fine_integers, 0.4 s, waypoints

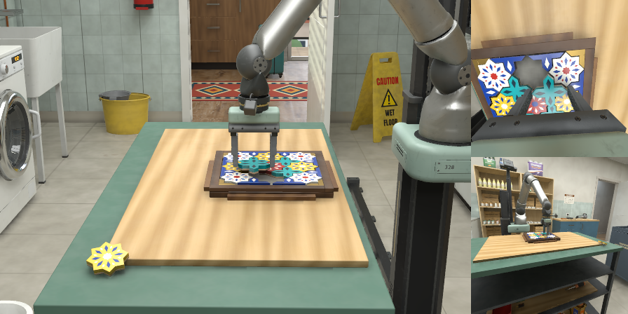R 194 -478 66, 0 0 -100, 0 -100 0, 71. Camera 1588 -478 529, -95 -3 -31, -3 100 -1
19397,-47755,6583,-31406,33,-32,7140

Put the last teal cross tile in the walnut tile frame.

19404,-47756,6055,-31405,32,-32,6144
